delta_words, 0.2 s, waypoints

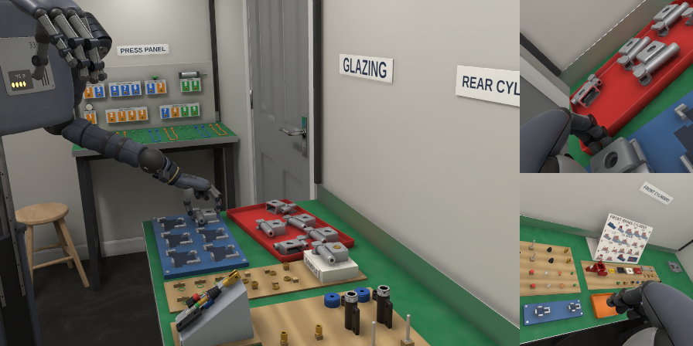R -280 55 758, 0 100 0, 90 0 -44, 96, tips 15 -12 123, 21 106 124, 4 106 125, -13 107 122, -28 104 102. L -182 531 1459, 19 98 5, -95 20 -26, 56, tips 15 -11 124, 23 -82 125, 6 -82 125, -11 -43 56, -22 -42 51. Base. Camera 566, -1 27 96, 100 3 0

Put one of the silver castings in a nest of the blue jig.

R right 0 L right 0 open 18t500512500i500489500m500488500r500502503l501502502 B500500500
